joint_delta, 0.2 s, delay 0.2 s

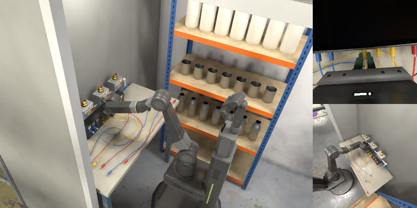R joints -11 36 72 -5 51 14, 686 41 867, 38 0 -93, 0 -100 0, 12. Torso joints 265. Base. Camera -249 1150 2256, 33 -68 -66, -88 -47 4

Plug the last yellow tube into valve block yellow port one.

R501515482494484502488 B500500500
